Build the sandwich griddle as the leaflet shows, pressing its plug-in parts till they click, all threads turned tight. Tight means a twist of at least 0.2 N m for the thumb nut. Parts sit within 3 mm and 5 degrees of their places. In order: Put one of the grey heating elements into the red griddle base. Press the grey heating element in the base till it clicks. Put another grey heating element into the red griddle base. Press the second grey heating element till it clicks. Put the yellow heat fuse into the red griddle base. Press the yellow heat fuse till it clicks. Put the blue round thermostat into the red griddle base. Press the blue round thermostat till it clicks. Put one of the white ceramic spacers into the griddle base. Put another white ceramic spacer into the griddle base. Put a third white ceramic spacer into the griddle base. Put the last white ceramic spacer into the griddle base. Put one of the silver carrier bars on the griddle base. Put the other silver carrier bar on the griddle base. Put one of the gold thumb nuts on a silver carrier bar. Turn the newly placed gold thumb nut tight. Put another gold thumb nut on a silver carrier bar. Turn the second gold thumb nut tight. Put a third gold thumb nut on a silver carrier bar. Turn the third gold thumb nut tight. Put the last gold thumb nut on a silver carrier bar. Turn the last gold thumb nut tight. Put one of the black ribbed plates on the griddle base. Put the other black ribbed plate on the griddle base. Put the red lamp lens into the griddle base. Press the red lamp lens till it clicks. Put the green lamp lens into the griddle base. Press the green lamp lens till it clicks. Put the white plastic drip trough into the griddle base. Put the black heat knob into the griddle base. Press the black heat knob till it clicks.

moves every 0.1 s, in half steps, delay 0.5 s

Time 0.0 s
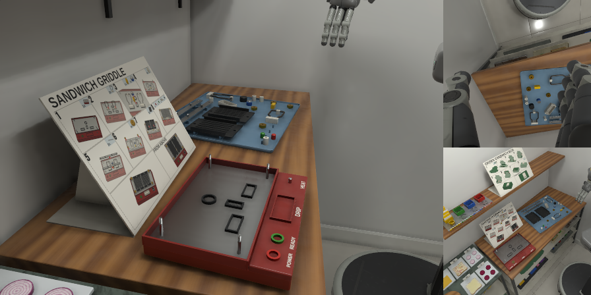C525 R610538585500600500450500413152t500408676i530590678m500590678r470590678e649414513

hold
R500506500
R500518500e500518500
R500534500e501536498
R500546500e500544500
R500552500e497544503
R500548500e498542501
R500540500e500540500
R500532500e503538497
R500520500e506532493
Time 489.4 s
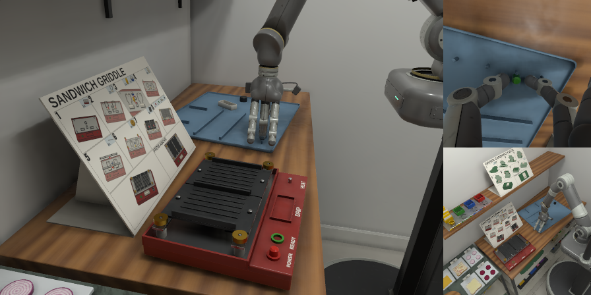C525 R536602506499600495485495401024t500475676i530623659m500522678r470624657e582447493

Rt500501499m500496498
Rt500504498i500500499m500491496r500496503
Rt500508496i500496503m500486493r500493506
Rt500509496i500493506m500486494r500492506
Rt500509497i500494505r500492506
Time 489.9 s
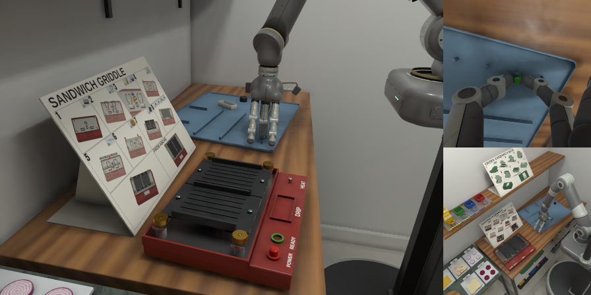C525 R536602506499600495485495401012t500481676i530622659m500517679r470624657e582447493

Rt500509497i500495503r500492506
Ri500496503r500492505
Ri500498501r500492505
Rr500492505
Rr500492505
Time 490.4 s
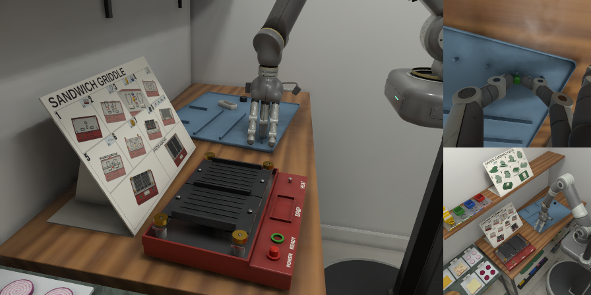C525 R536602506499600495485495401010t500482675i530614666m500515677r470616664e582447493

R500494500i500496502r500492505
R500486500i500494503r500493503
R500474500i500494503
R502468501i500494503r500497501e517482482
R500474500i500494503r500498501e513486483
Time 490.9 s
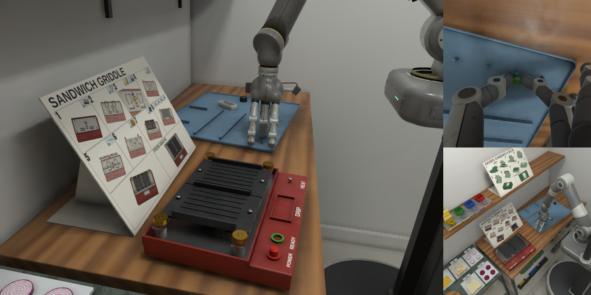C525 R536602506499600495485495401010t500482675i530608670m500515677r470602673e582447493

R500482500e511490490
R499490502i500495502e505496497
Re502498501
hold
hold
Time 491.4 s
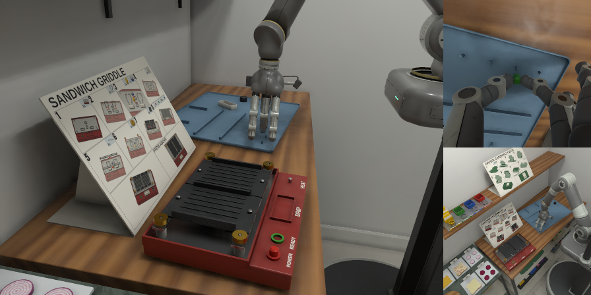C525 R536596506499600495485494401010t500482675i530599674m500515677r470596676e585443490

R500488494
R500474485500498500500
R498454468500496500500
R497440450500492500500
R496444431502486501500
R495458416501482498500
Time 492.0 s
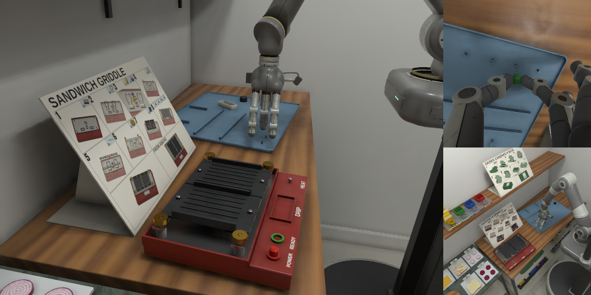C525 R536594505499600495485494401010t500482675i530595676m500515677r470595676e587442489

R496476408501480498500
R494490405500478500500
R493496401500476500500
R493500401500476500500
R493500401498476499500
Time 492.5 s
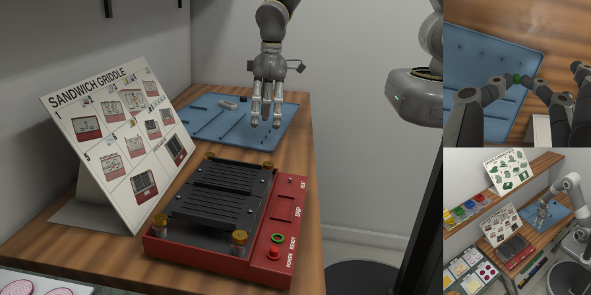C525 R535580490499600495495495400010t500482675i530595676m500515677r470595676e596435480

R495500403498476499500
R495500403498478499500
R495500401500476500500
R495500401500476500500
R495500401498476499500e486510461
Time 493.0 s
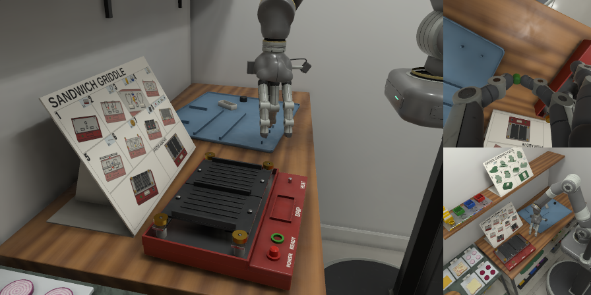C525 R534579466500600496515496401010t500482675i530595676m500515677r470595676e596434471

R493500403498476501500
R495500401498476501500
R495500401500478500500
R493498403500476500500
R495500403498476499500
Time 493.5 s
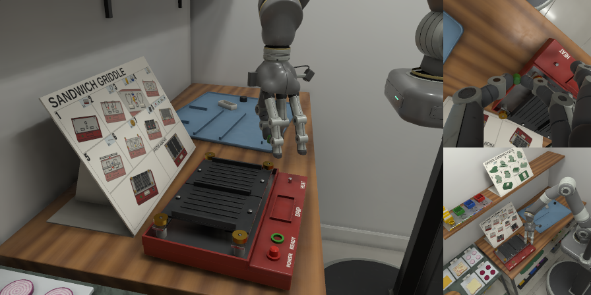C525 R533579438502600496537496407010t500482675i530595676m500515677r470595676e593437462

R495500401498476499500
R495498401498476501500
R495500401498476501500
R495506403500478500500
R494512405500480500500
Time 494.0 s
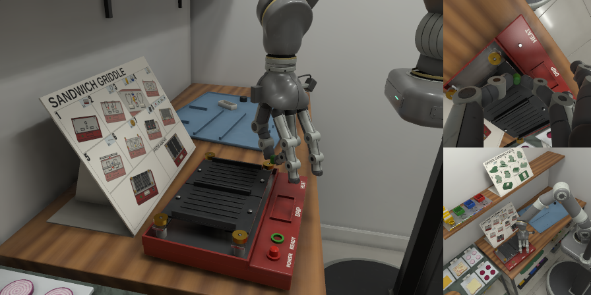C525 R531579411503600496557495418010t500482675i530595676m500515677r470595676e587441451

R495530418498484501500
R496546437498488501500
R498544462e484536465
R499532481
R500516494
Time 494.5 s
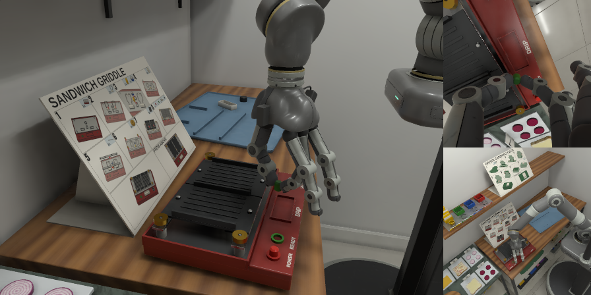C525 R529580381504600497575495434010t500482675i530595676m500515677r470595676e581450439

hold
hold
hold
R500504500
R500508500
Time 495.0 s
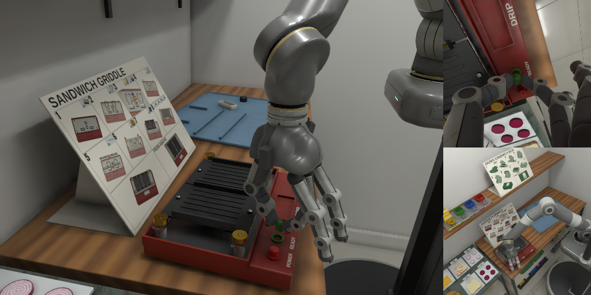C525 R529590371504600497578495438010t500482675i530595676m500515677r470595676e577459431

R500510500
R500508500
hold
hold
hold
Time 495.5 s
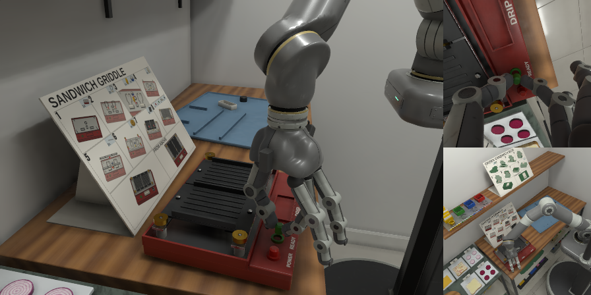C525 R529590371504600496578495438010t500482675i530595676m500515677r470595676e576459431

R499504502m500487495
R499506502502500499500
R498506501
R498506499
R500504500
hold
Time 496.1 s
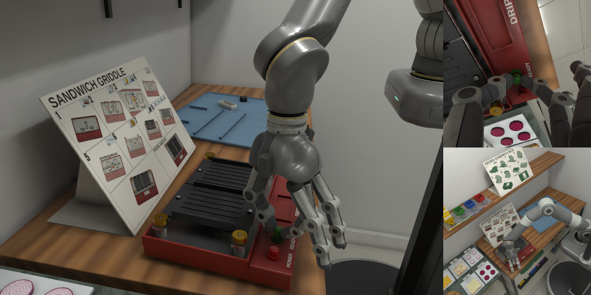C525 R529592371504600496578495438010t500482675i530595676m500515677r470595676e576460431

hold
Rt500505498m500493498
Rt500501500m500499500
Rt500498500m500501500
Rt500497500m500502499
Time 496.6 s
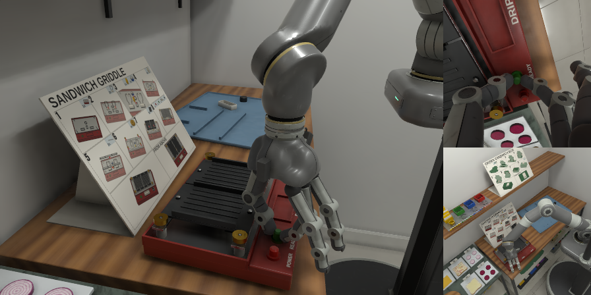C525 R528593371505600497578495438010t500482675i530595676m500515678r470595676e575461430

Rt500496500m500503499
hold
Ri500509496r500509496
Ri500517491m500502500r500519490
R500494500i500517490m500501501r500519489
R500486500i500516489r500514491
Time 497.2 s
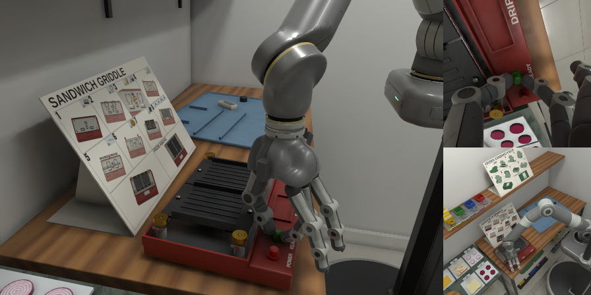C525 R528593371504600497578495438014t500480676i530595676m500517678r470595676e575461430

R500480500i500514489r500509493
R502478501501500502500i500511492r500507494
R502484501501500504500
Ri500503498r500505496
hold
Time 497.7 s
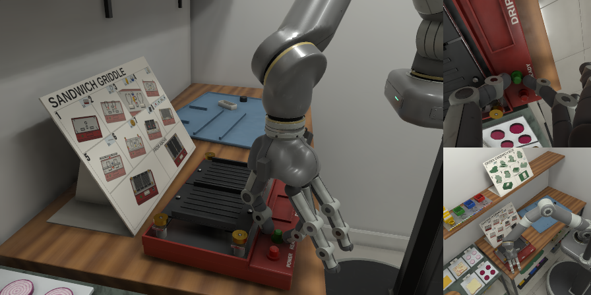C525 R528593371504600497578495438020t500477676i530611667m500521678r470613667e576460431

Rr500505496
Rt500505500m500494500r500504496
Rr500503497
Ri500501499m500494499
Rt500505500m500494499
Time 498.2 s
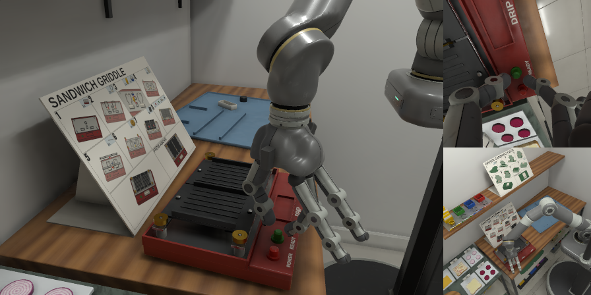C525 R529589371502600498578497438020t500477676i530625657m500521678r470620662e578458431

Rt500505500m500495500
Rm500496500
Rt500505500m500496500
Rt500505500m500496500
R499502502
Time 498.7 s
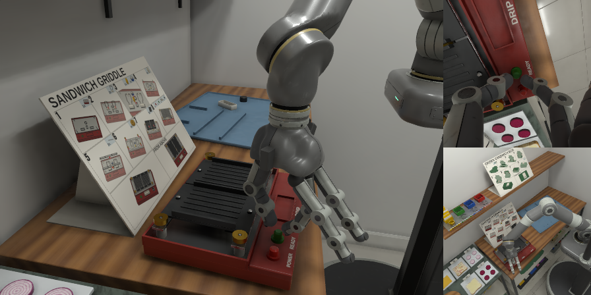C525 R528589371502600498578497438009t500482676i530624658m500514678r470624657e578458431

R500506500t500503499i500501499m500495498r500499501
R500514500t500505498i500496504m500491496r500493506
R500518500t500503499i500495504m500494498
R499522502t500505498m500491497r500492506
R499530502
